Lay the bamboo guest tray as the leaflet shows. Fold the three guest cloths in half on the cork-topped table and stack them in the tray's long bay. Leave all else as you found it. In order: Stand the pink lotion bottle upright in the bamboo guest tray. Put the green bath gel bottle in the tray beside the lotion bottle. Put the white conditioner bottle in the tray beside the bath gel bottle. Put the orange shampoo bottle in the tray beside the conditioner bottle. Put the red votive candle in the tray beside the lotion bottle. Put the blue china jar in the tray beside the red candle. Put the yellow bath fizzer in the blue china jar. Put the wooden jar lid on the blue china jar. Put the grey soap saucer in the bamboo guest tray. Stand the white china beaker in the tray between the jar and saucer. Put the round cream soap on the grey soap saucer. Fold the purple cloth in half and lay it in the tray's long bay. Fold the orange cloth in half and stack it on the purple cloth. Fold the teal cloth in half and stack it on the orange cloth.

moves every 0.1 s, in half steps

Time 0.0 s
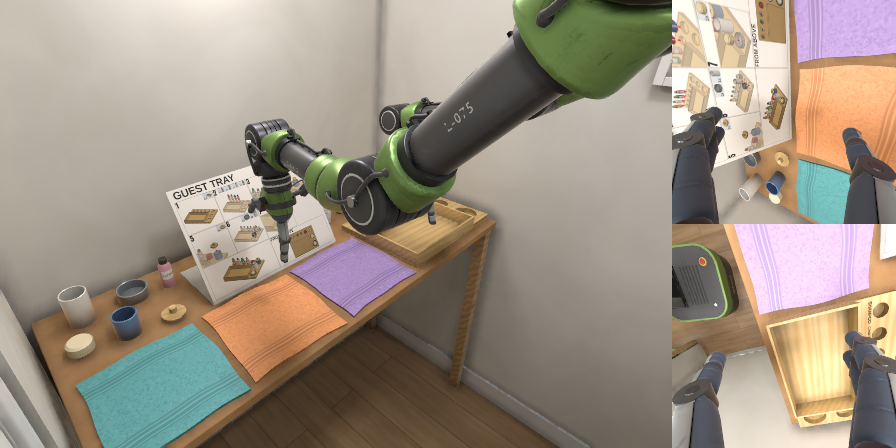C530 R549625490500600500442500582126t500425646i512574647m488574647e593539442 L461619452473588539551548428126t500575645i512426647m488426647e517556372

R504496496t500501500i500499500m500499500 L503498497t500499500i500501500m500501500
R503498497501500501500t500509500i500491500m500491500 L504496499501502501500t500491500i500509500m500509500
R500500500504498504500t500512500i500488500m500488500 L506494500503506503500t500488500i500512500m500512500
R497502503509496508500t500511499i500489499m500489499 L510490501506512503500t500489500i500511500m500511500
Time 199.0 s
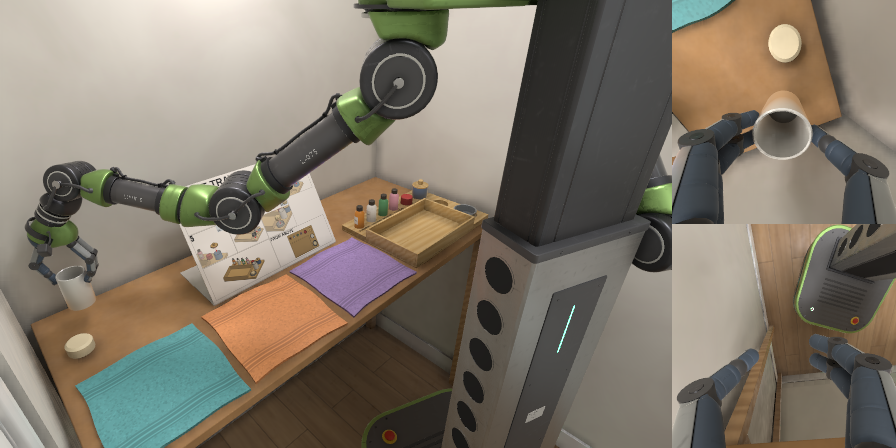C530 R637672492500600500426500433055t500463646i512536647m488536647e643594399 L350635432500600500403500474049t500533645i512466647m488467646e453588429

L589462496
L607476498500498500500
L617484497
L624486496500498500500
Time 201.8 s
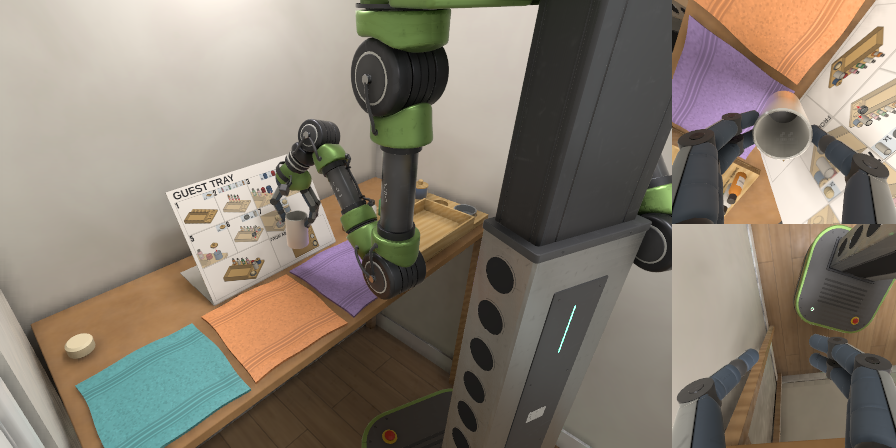C530 R637672492500600500426500432055t500463646i512536647m488536647e644594399 L475626481499600500405500531049t500533645i512466647m488467646e528623419

L603498573501530498500
L606498572501530498500
L606498572501530498500
L607496570501530498500
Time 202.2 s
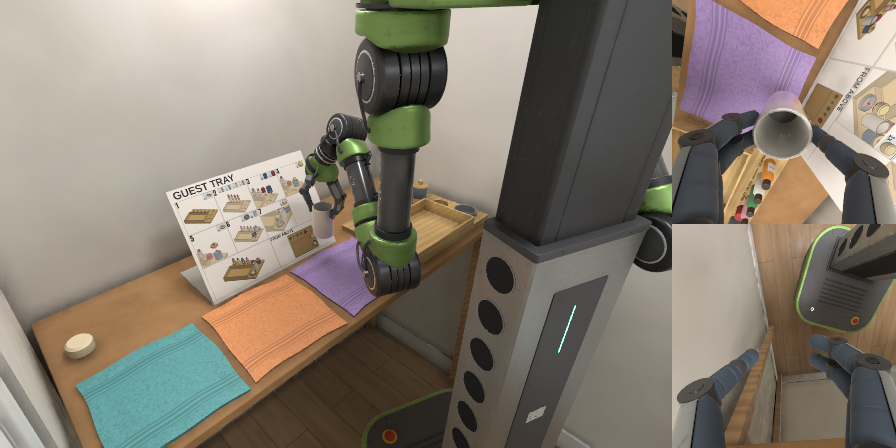C530 R637672492500600500426500432055t500463646i512536647m488536647e644594399 L492626493499600500411500546049t500533645i512466647m488467646e527623419

L607496570501530498500
L607496570501530498500
L607498570501530498500
L607498570501530498500
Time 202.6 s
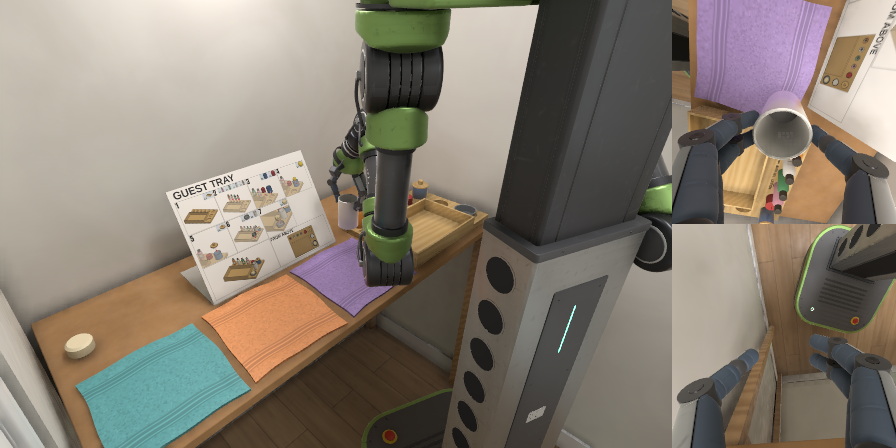C530 R637672492500600500426500432055t500463646i512536647m488536647e644594399 L509626505500600500420500561049t500533645i512466647m488467646e526623425

L607496570501528498500
L606496572501528498500
L606496572501528498500
L603496573501528498500
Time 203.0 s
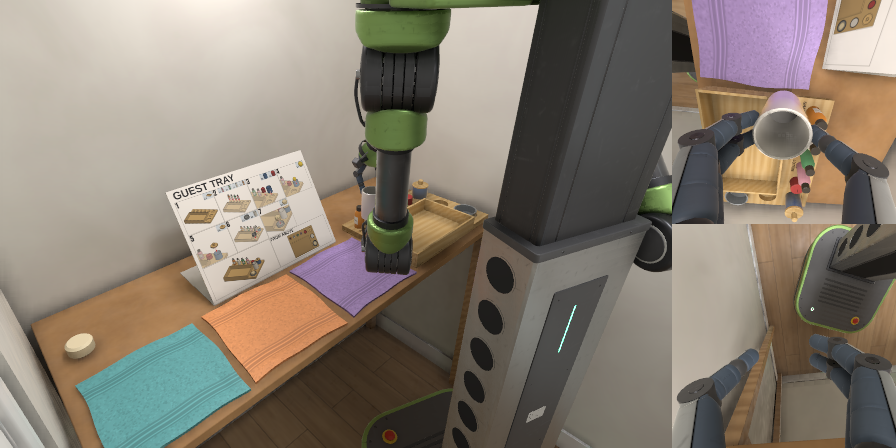C530 R637672492500600500426500432055t500463646i512536647m488536647e644594399 L527625516500600500431500573049t500533645i512466647m488467646e528622435

L602496574501528498500
L601496576501528498500
L600496578501528498500
L597496578500526500500
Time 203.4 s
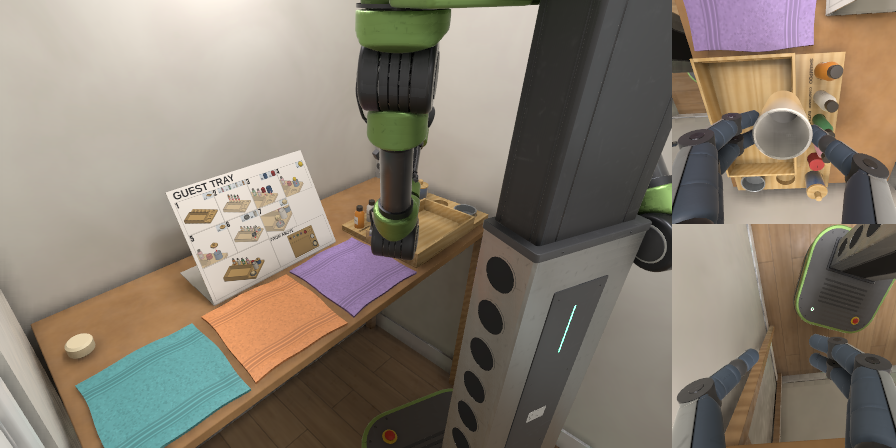C530 R637672492500600500426500432055t500463646i512536647m488536647e644594399 L541625527500600500442500581049t500533645i512466646m488467646e533620446

L596496580500526500500
L595496582501524498500
L594496584501524498500
L592496583501522498500
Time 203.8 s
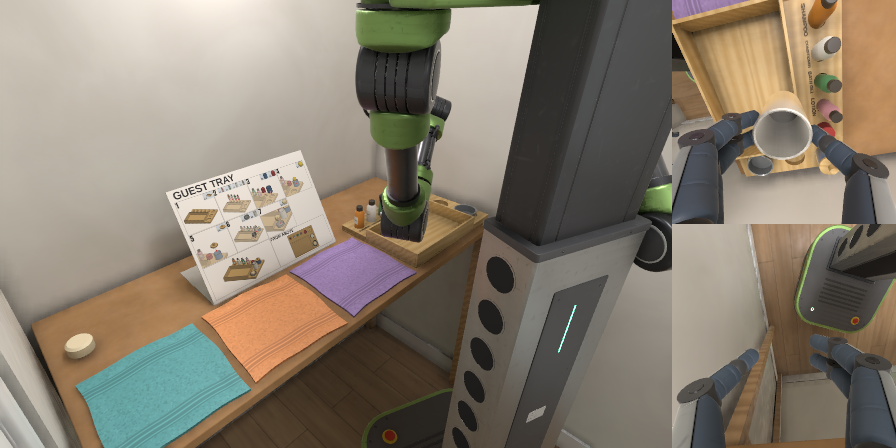C530 R637672492500600500426500432055t500463646i512536647m488536647e644594399 L559625543500600500456500590049t500533645i512466647m488467646e539615458

L591496584503524499500
L591496584503524499500
L590496583501524498500
L586496581501522498500
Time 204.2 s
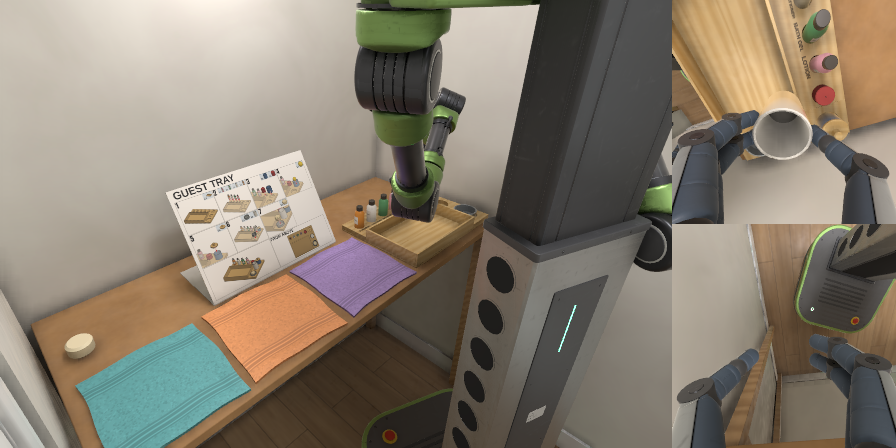C530 R637672492500600500426500432055t500463646i512536647m488536647e644594399 L574624557500600500468500595049t500533645i512466647m488467646e547608469

L582498576501520498500
L573506568503518499500
L564518560501516498500
L551534547501512498500
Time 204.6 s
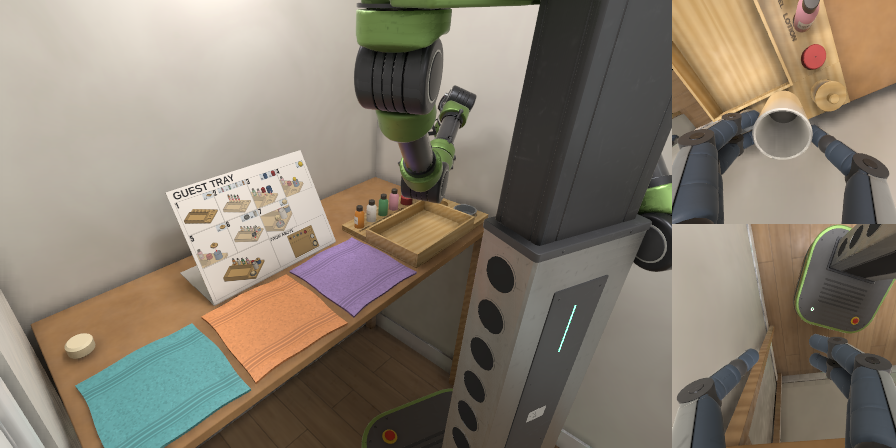C530 R638672492500600500426500432055t500463646i512536647m488536647e644594399 L586626569500600499478501598049t500533645i512466647m488467646e553600478

L536548534501510498500
L521556520
L511554509
L505550503
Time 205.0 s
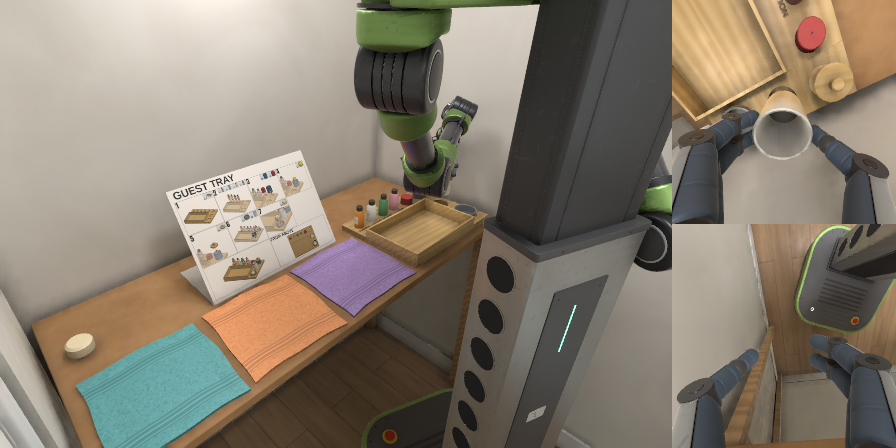C530 R637672492500600500426500432055t500463646i512536647m488536647e644594399 L590635572500600500481500598049t500533645i512466647m488467646e555597480

L502542501
L500534500
L500524500
L498514499
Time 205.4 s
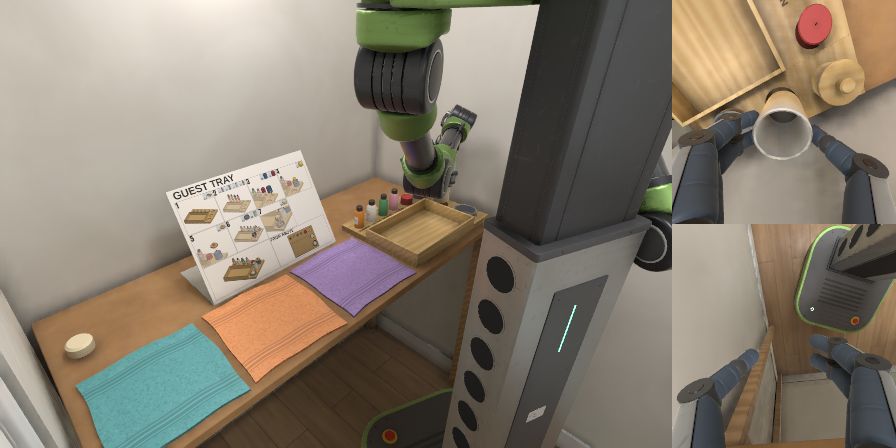C530 R637672492500600500426500432055t500463646i512536647m488536647e644594399 L591641573500600500481500598049t500533645i512466647m488467646e555598479

hold
hold
L499498497
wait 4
L498498496
hold
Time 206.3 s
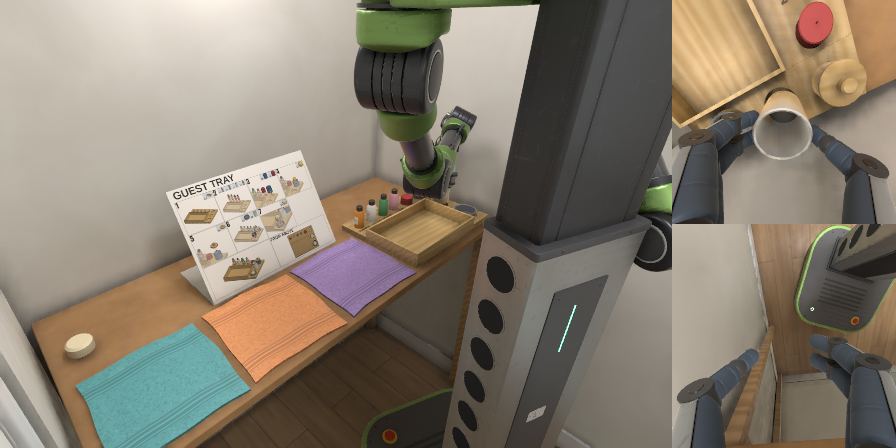C530 R637672492500600500426500432055t500463646i512536647m488536647e644594399 L591642573500600500481500598049t500533645i512466647m488467646e555598479

L495498497
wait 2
L499498497
hold
L500498496
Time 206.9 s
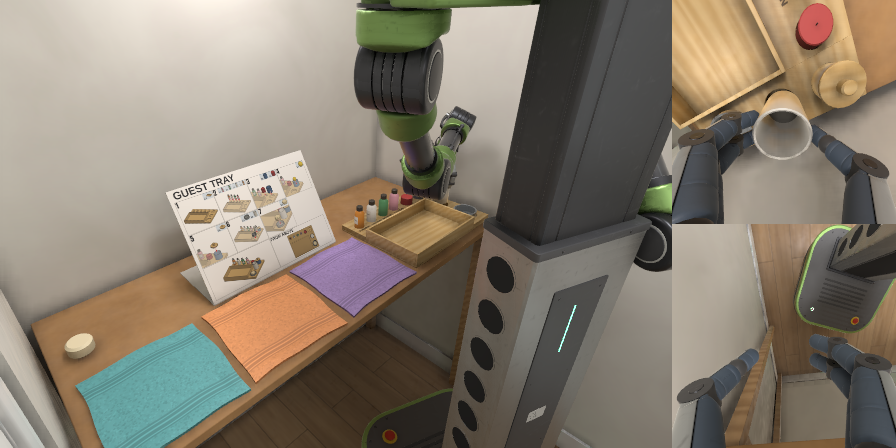C530 R637672492500600500426500432055t500463646i512536647m488536647e644594399 L590642573500600500481500598049t500533645i512466647m488467646e555598479

L500498493
hold
L500500493
L499502494
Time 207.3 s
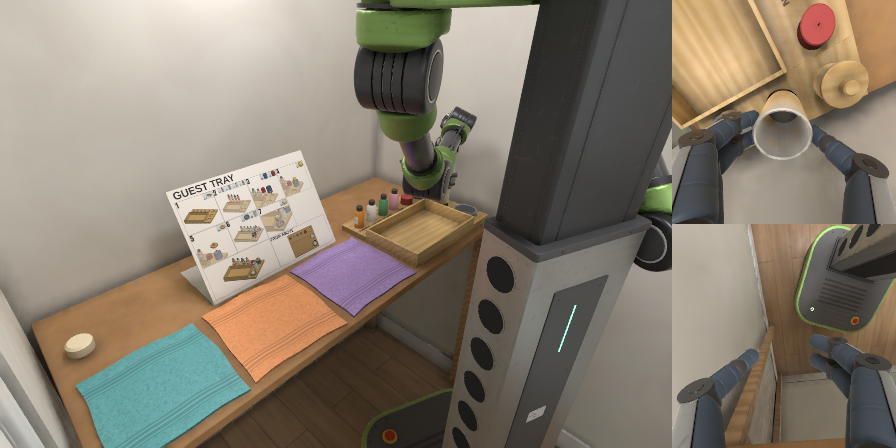C530 R637672492500600500426500432055t500463646i512536647m488536647e644594399 L590642572500600500481500598049t500533645i512466647m488467646e555599479

L499506494
L499508497
L499508497
L499508497
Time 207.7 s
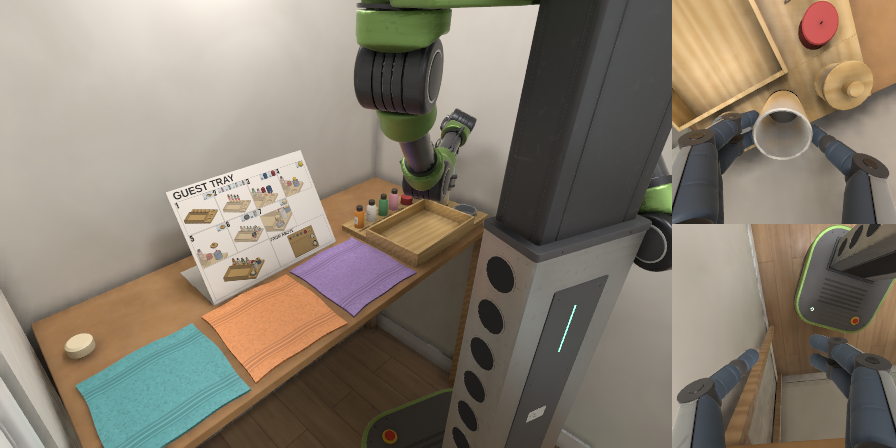C530 R637672492500600500426500432055t500463646i512536647m488536647e644594399 L590644572500600500481500598049t500533645i512466647m488467646e555599478

L499508497
L499510497
L498508499
L498508499
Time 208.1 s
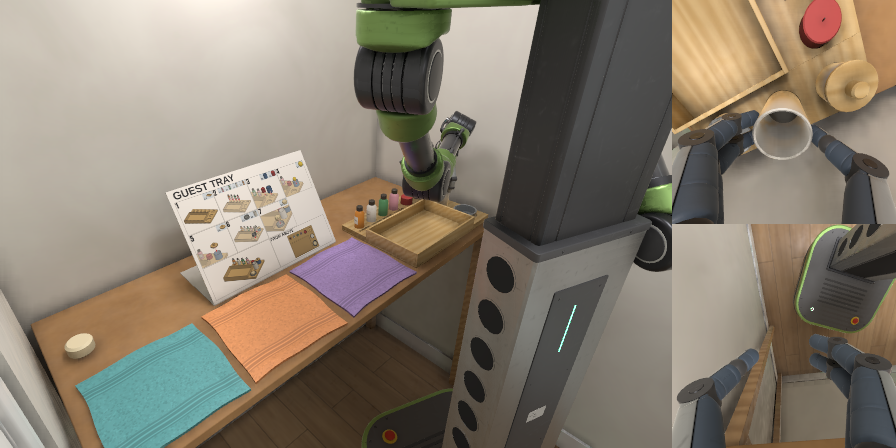C530 R637672492500600500426500432055t500463646i512536647m488536647e644594399 L590645572500600500481500598049t500533645i512466647m488467646e554599478

L499508497
L499508497
L499508497
L499508497
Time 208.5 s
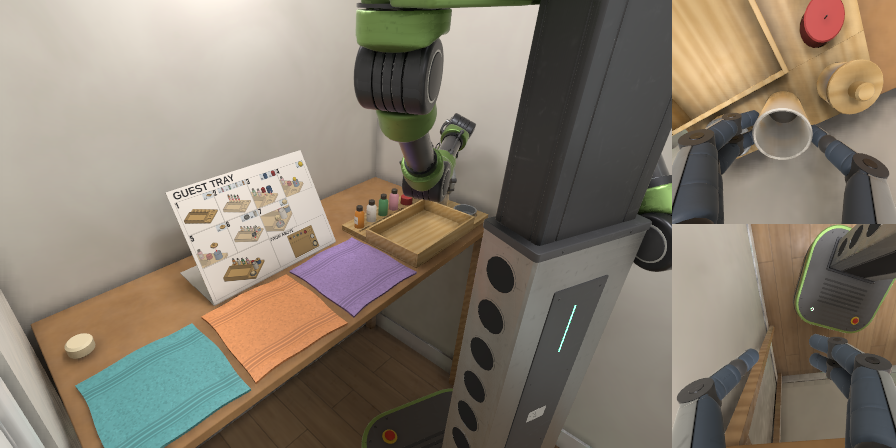C530 R637672492500600500426500432055t500463646i512536647m488536647e644594399 L590647572500600500481500598049t500533645i512466647m488467646e554599478

L499508497
L499508497
L498508499
L497508498
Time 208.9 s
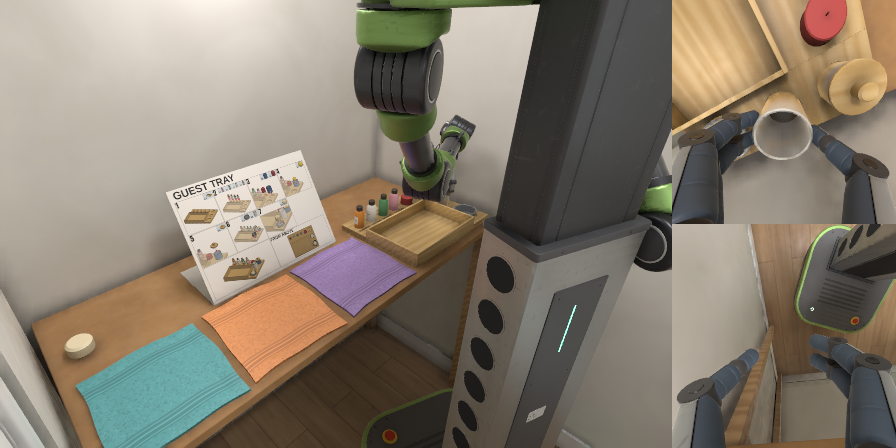C530 R637672492500600500426500432055t500463646i512536647m488536647e644594399 L591648572500600500481500598049t500533645i512466646m488467646e554599478

L499498497
hold
L499498497
hold
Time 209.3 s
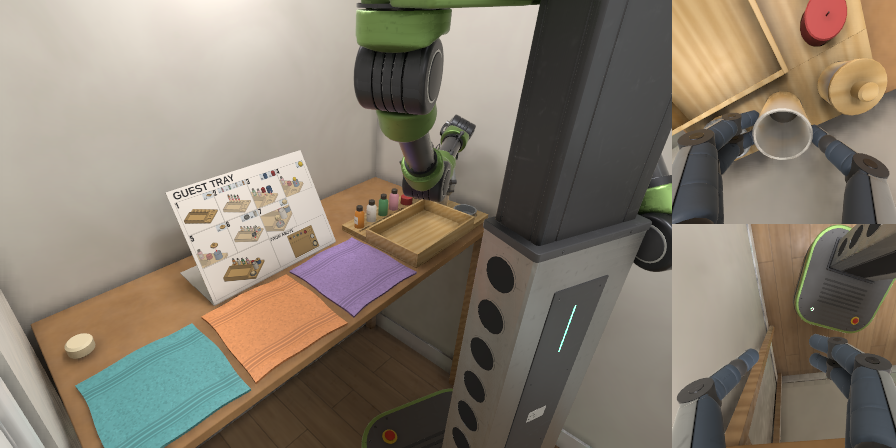C530 R637672492500600500426500432055t500463646i512536647m488536647e644594399 L591648572500600500481500598049t500533645i512466646m488467646e554599478

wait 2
Lt500489498i500510498m500510498
L497498498t500496500i500504500m500503500
Lt500501500i500499500m500499500
Lt500502500i500498500m500498500
Lt500503500i500497500m500497500
Lt500504500i500496500m500496500
Lt500508500i500493500m500492500
L499498497
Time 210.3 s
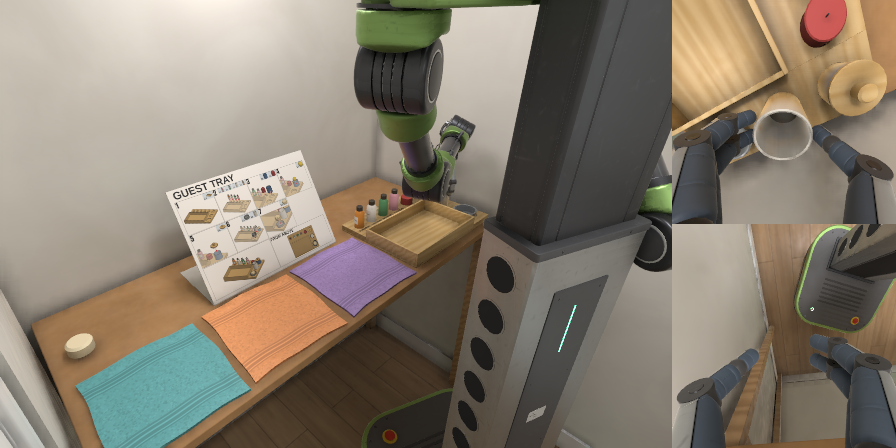C530 R637672492500600500426500432055t500463646i512536647m488536647e644594399 L590648572500600500481500598061t500539645i512461647m488462647e554599478

hold
hold
hold
hold
L499488497
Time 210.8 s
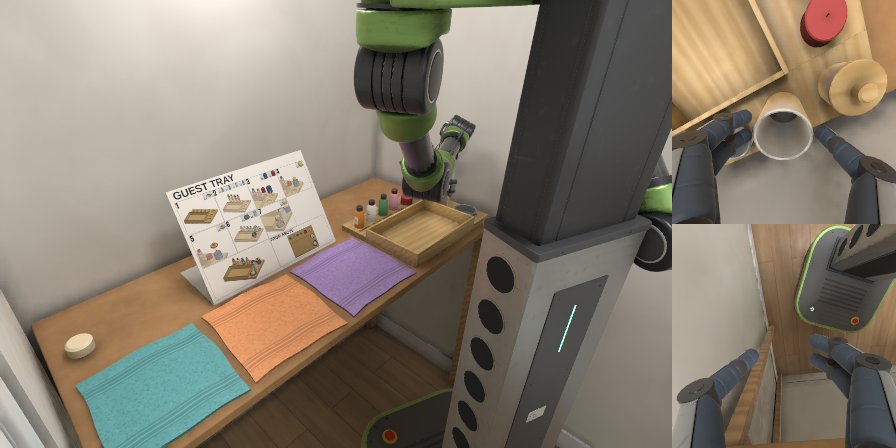C530 R637672492500600500426500432055t500463646i512536647m488536647e644594399 L590648572500600500481500598069t500544645i512457646m488457646e554599478

L499476497
L499462497
L498454496
L494444494
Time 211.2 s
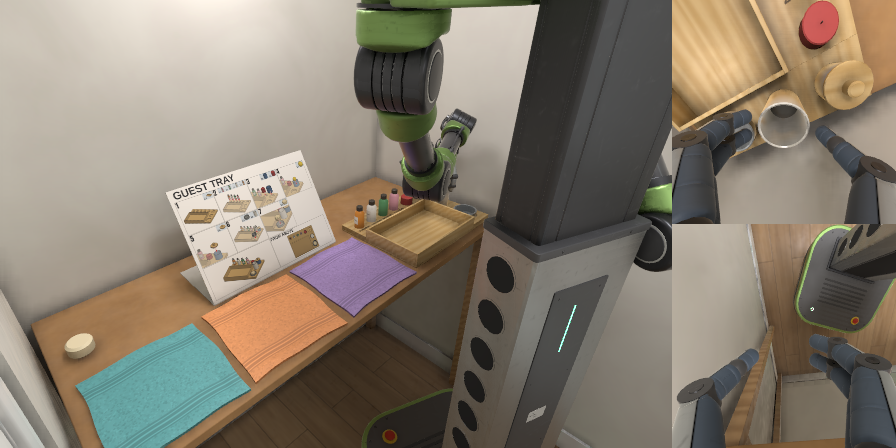C530 R637672492500600500426500432055t500463646i512536647m488536647e644594399 L590642572500600500481500598069t500544645i512457646m488457646e555599478

L490440489500498500500
L476440478500494500500
L460448462500490500500
L444466447500486500500
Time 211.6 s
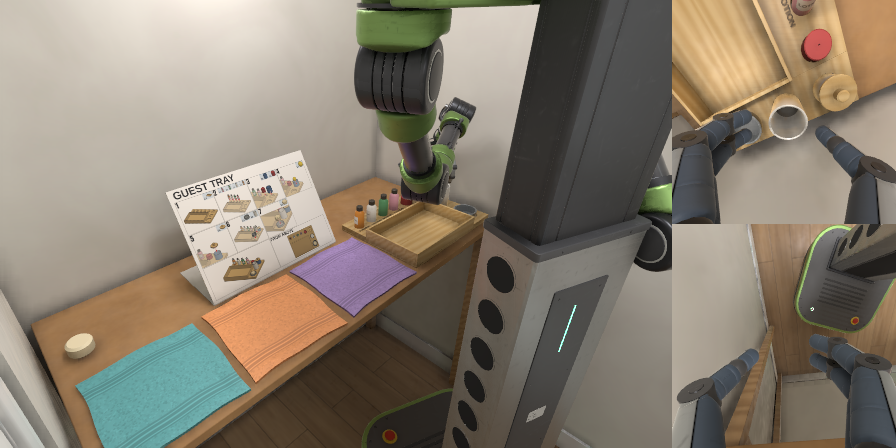C530 R637672492500600500426500432055t500463646i512536647m488536647e644594399 L586633568501600500478500597070t500544645i512457646m488457646e553600477

L430480434500484500500
L419492425499480502500
L415496417499480502500
L408498413499478502500
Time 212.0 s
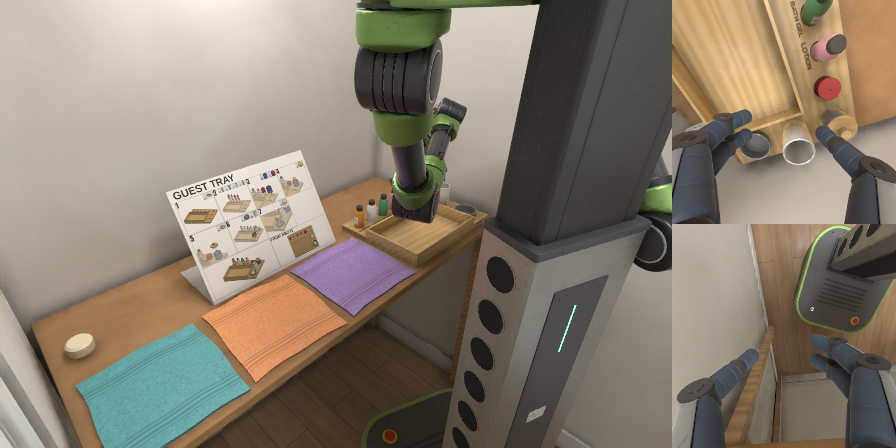C530 R637672492500600500426500433055t500463646i512536647m488536647e644594399 L574632556500600501467500595070t500544645i512457646m488457646e547608468

L404500408500476500500
L402500407500476500500
L402500407499476502500
L398500409499476502500
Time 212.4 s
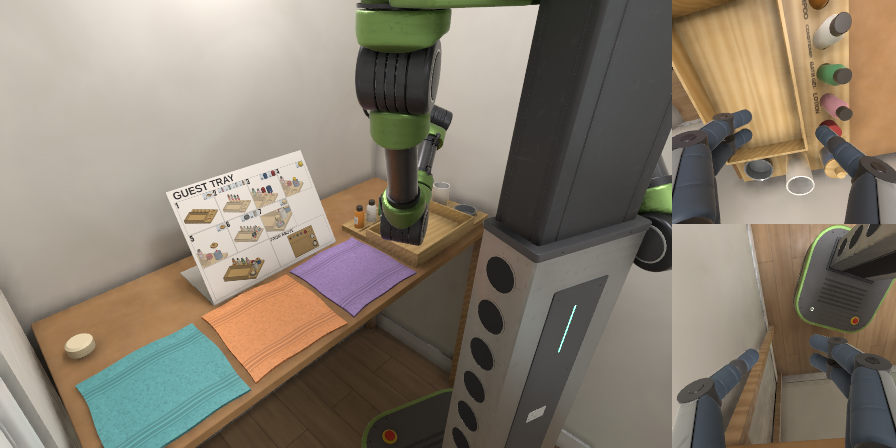C530 R637672492500600500426500433055t500463646i512536647m488536647e644594399 L558632541500600501455499589070t500544645i512457646m488457646e539616456

L397500411499474502500
L396500413499474502500
L395500415499474502500
L394500416497474501500
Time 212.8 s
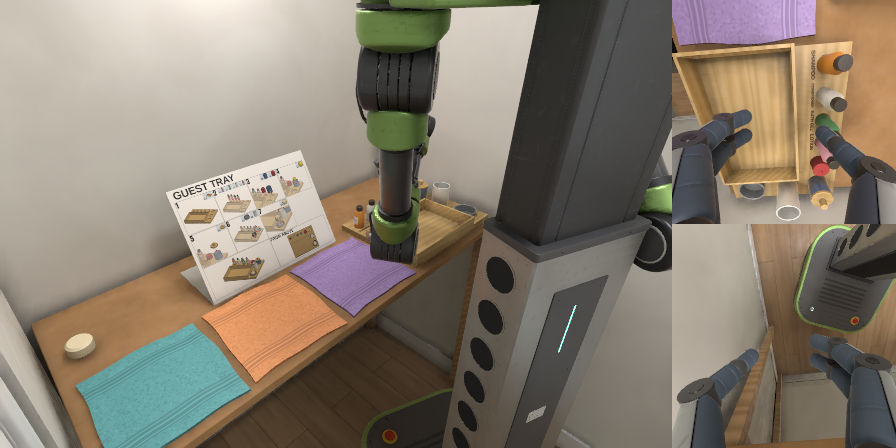C530 R637672492500600500426500432055t500463646i512536647m488536647e644594399 L541632527500600501442499582070t500544645i512457646m488457646e532620443

L393500418498474499500
L392502420500474500500
L390502423499472502500
L389502425499472502500
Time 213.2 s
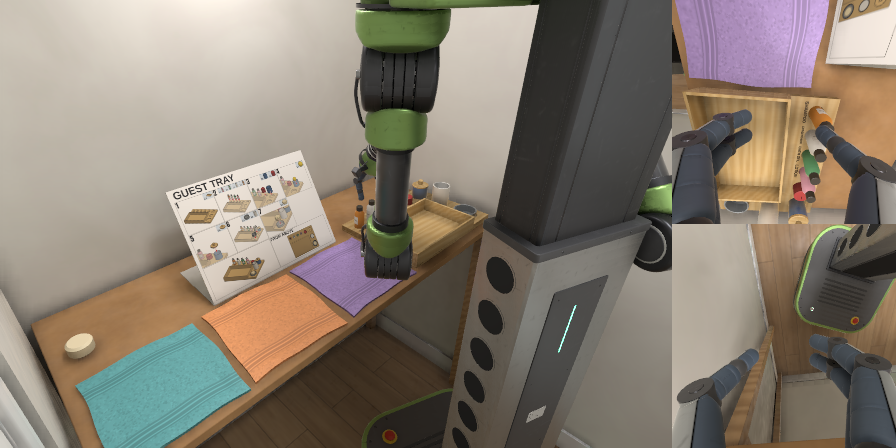C530 R637672492500600500426500432055t500463646i512536647m488536647e644594399 L523632515500600501431500572070t500544645i512457646m488457646e527622431

L389502425499472502500
L391502426499472502500
L388502427499472502500
L388502427499472502500
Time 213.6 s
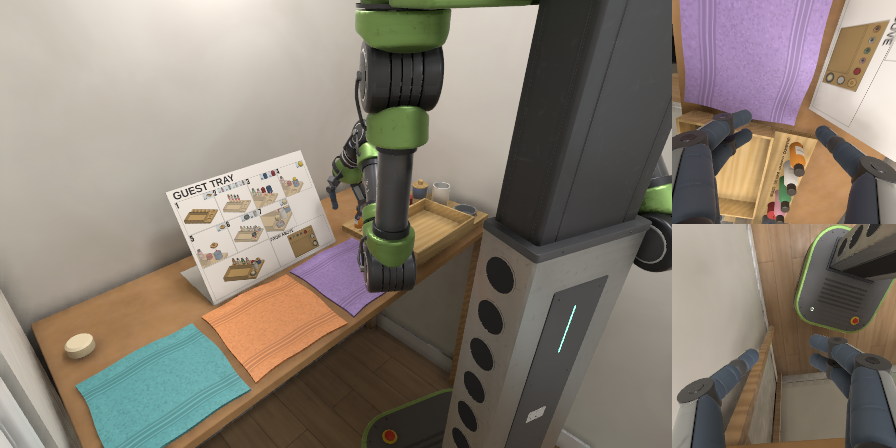C530 R637672492500600500426500432055t500463646i512536647m488536647e644594399 L504632503500600501420500560070t500544645i512457646m488457646e526623420

L388500427499472502500
L390500428499472502500
L391502426499472502500
L389502425499472502500
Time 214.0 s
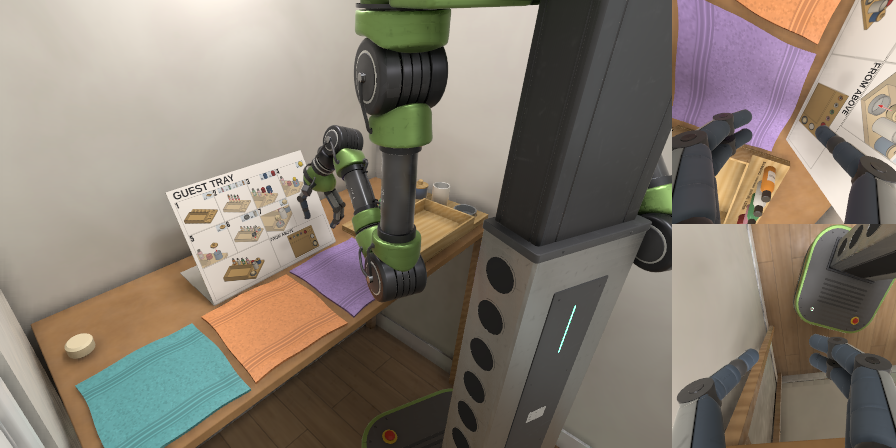C530 R637672492500600500426500432055t500463646i512536647m488536647e644594399 L486633491500600500412500547070t500544645i512457646m488457646e529623415

L389502425499472502500
L390502423499470502500
L392502424499470502500
L393504422501470503500
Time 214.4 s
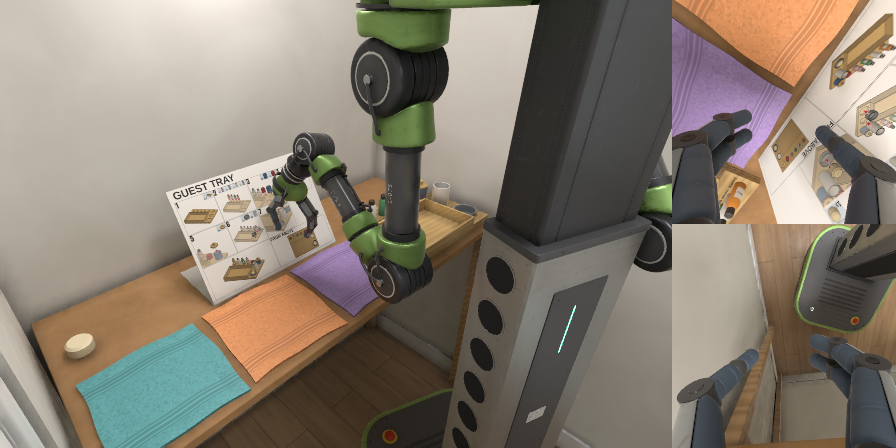C530 R637672492500600500426500432055t500463646i512536647m488536647e644594399 L468633478501600500405500531070t500544645i512457646m488457646e531622415

L392504420499470502500
L393504418499470502500
L394504416499468502500
L396504417499468502500
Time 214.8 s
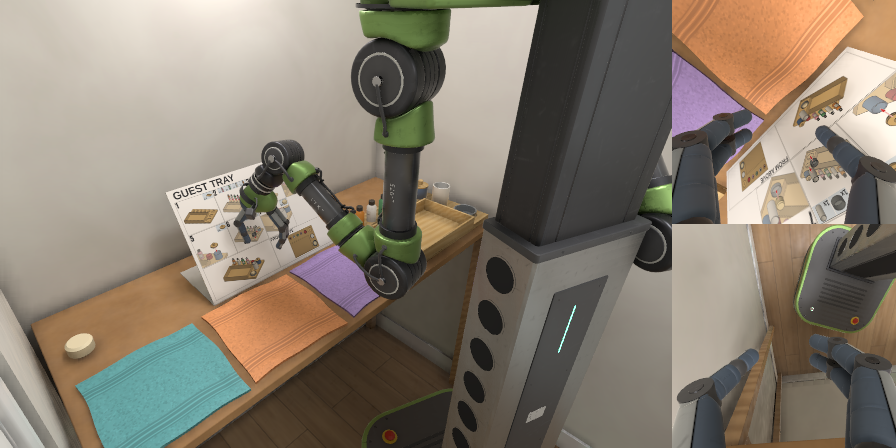C530 R637672492500600500426500432055t500463646i512536647m488536647e644594399 L451634465500600501401500514070t500544645i512457646m488457646e530623420

L397504416499466502500
L397504416499468502500
L395504415499468502500
L394504416499468502500
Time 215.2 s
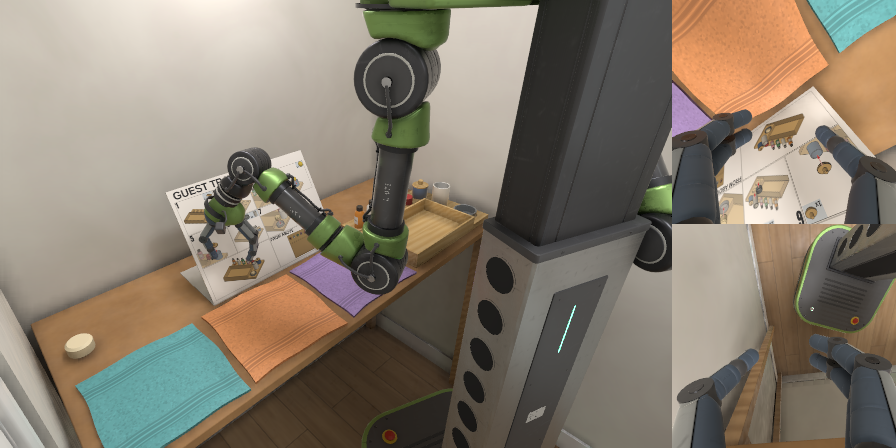C530 R637672492500600500426500432055t500463646i512536647m488536647e644594399 L434635451500600501400500496070t500544645i512457646m488457646e522623424

L393504418499470502500
L393506422499474502500
L392506424499476502500
L390508428499478502500
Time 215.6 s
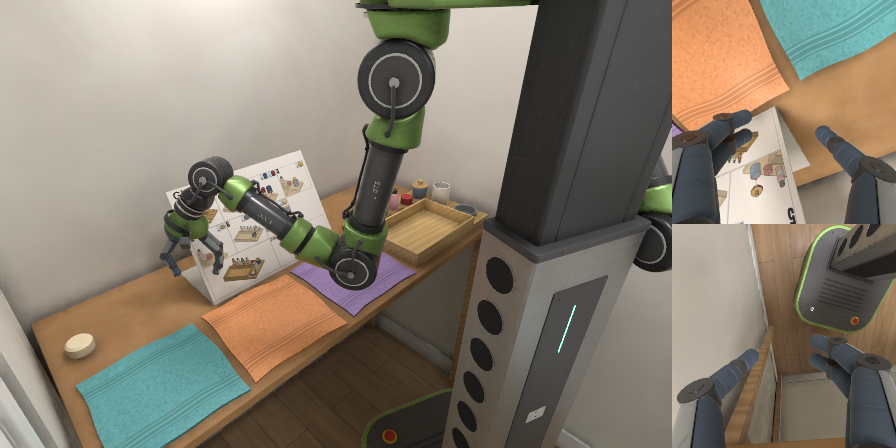C530 R637672492500600500426500432055t500463646i512536647m488536647e644594399 L416636438500600501402500481070t500544645i512457646m488457646e510621426

L387508431500482500500
L385508434499484502500
L384508436499486502500
L383508438499488502500
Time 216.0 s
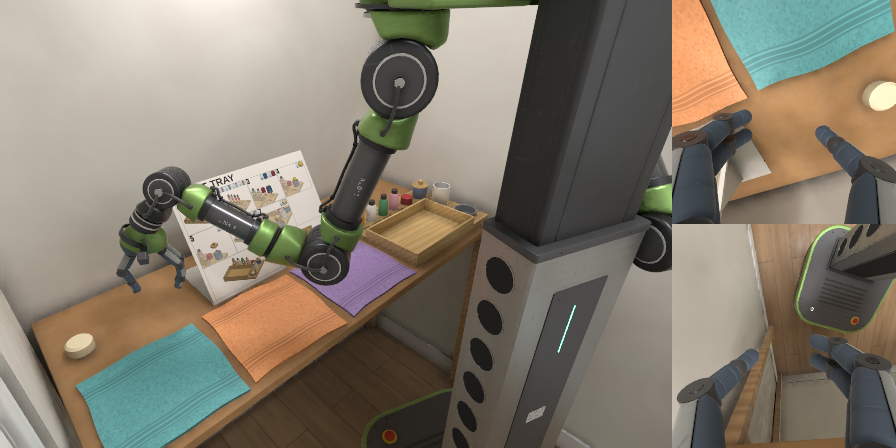C530 R637672492500600500426500432055t500463646i512536647m488536647e644594399 L397638427500600501404501472070t500544645i512457646m488457646e494617425

L384508441499492502500
L389508444499492502500
L396508448499494502500
L403508452499494502500
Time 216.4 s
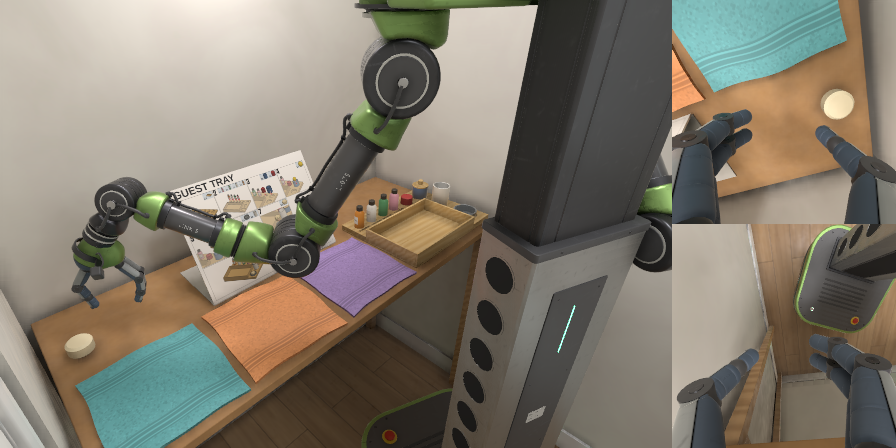C530 R637672492500600500426500432055t500463646i512536647m488536647e644594399 L379640418501600501405501468070t500544645i512457646m488457646e479610423

L411508457499494502500
L420514462
L431522467501496503500
L445532475
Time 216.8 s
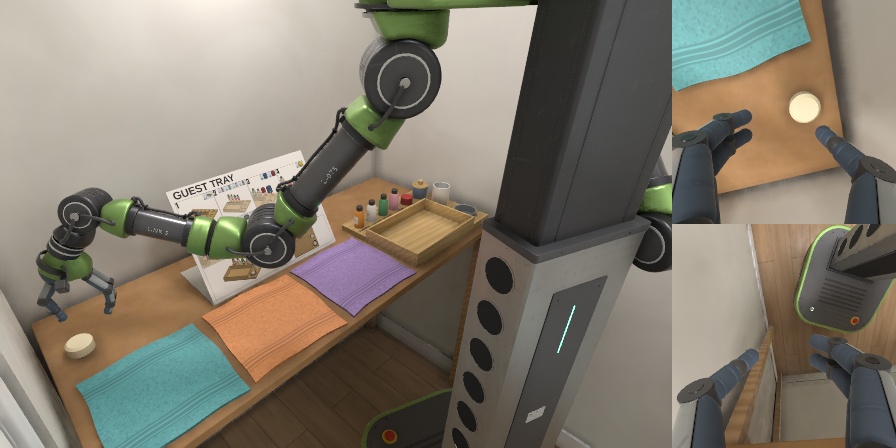C530 R637672492500600500426500432055t500463646i512536647m488536647e643594399 L365643412500600501406501465070t500544645i512457646m488457646e468603421

L458538481
L470540488499498502500
L479538492
L486532496
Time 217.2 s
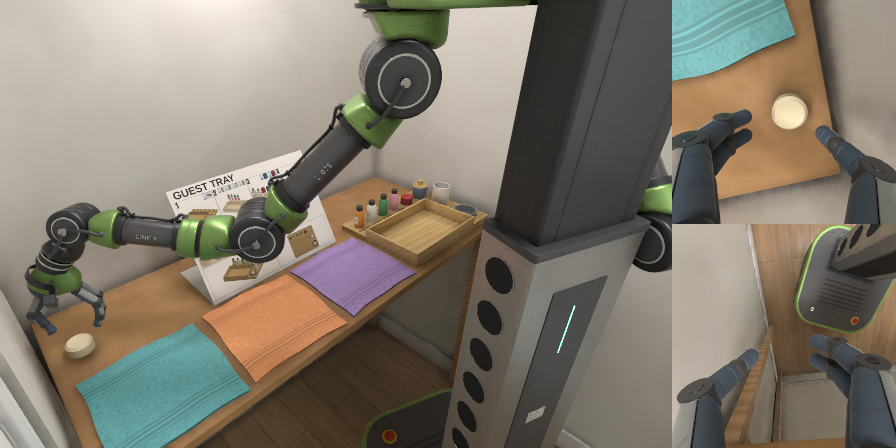C530 R637672492500600500426500432055t500463646i512536647m488536647e643594399 L360649410500600500407500464070t500544645i512457646m488457646e463599420

L490526496
hold
hold
hold
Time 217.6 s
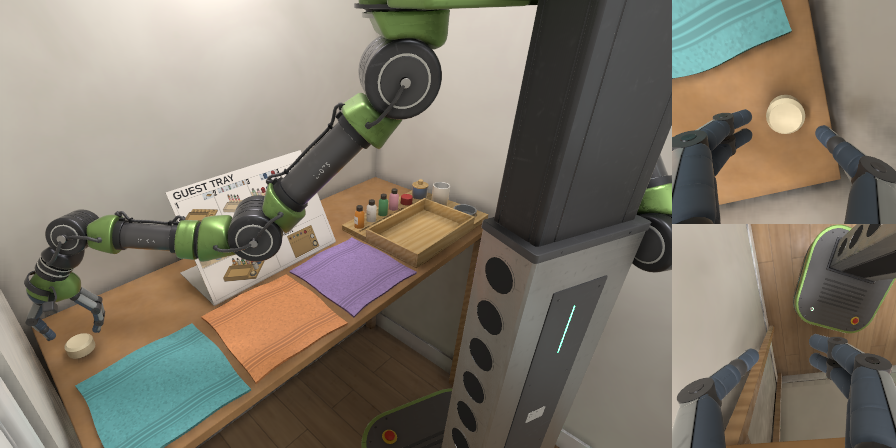C530 R637672492500600500426500433055t500463646i512536647m488536647e643594399 L359652409500600500407500464070t500544645i512457646m488457646e462598419

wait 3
L503498502
hold
hold
L503498502
hold
hold
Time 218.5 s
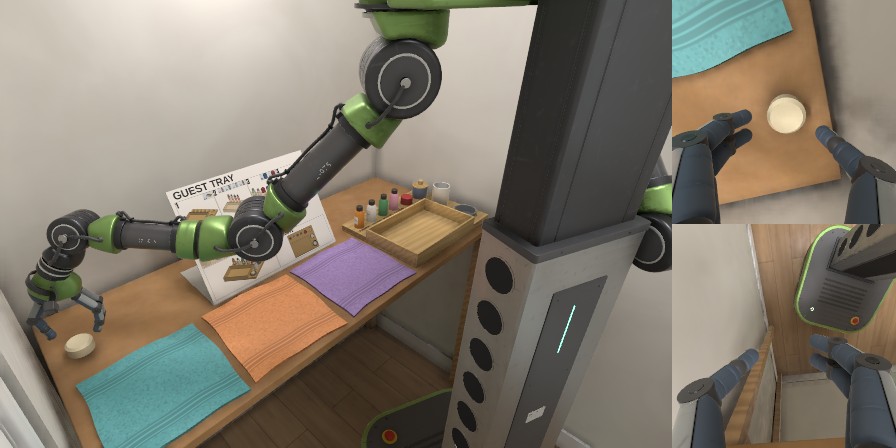C530 R637672492500600500426500432055t500463646i512536647m488536647e643594399 L359652410500600500407500464070t500544645i512457646m488457646e462598420

hold
L500504500
L498510499
L498518499
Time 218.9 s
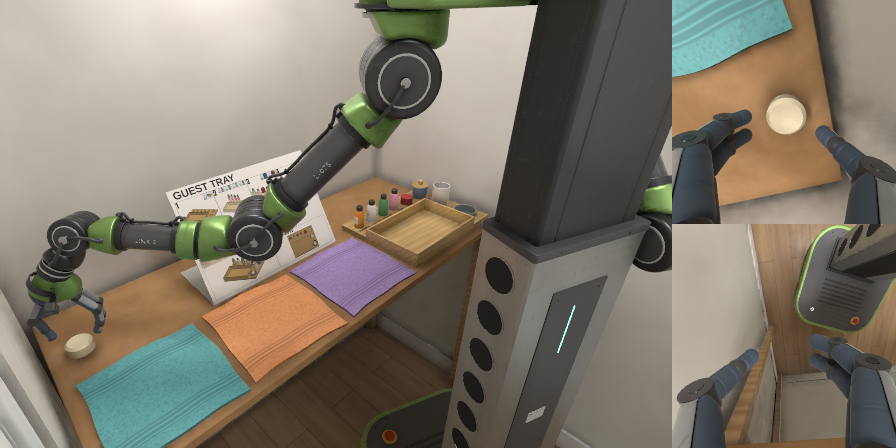C530 R637672492500600500426500432055t500463646i512536647m488536647e643594399 L359653410500600500407500464070t500544645i512457646m488457646e462598420

L497522498
L498528499
L497528501
L502528501
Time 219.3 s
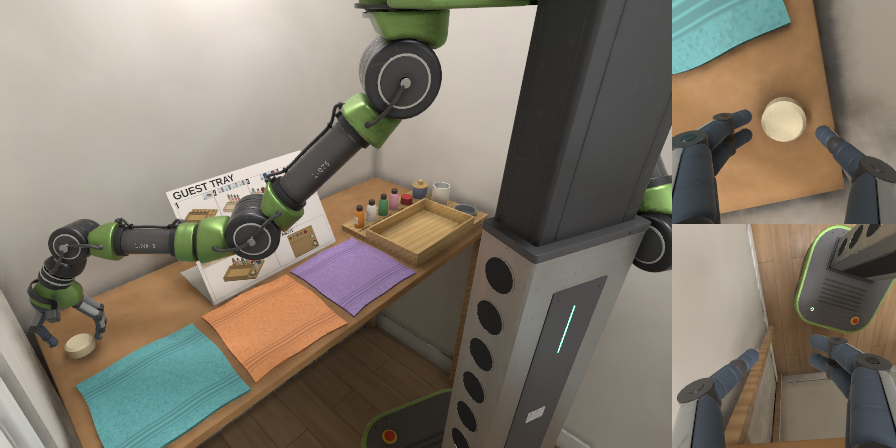C530 R637672492500600500426500432055t500463646i512536647m488536647e643594399 L358658409500600500407500464070t500544645i512457646m488457646e461597420

L502524501
L502520501
L502516501
hold
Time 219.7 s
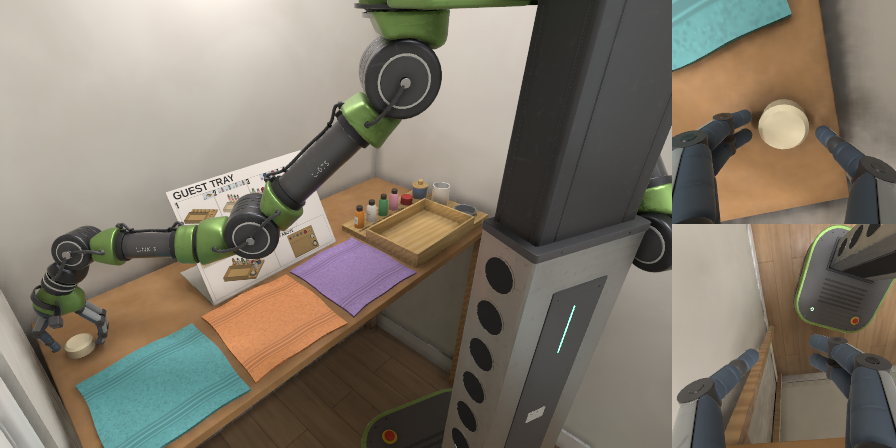C530 R637672492500600500426500433055t500463646i512536647m488536647e643594399 L358662410500600500407500464070t500544645i512457646m488457646e460596420

L503504499
hold
hold
hold
Lt500495500i500504500m500504500
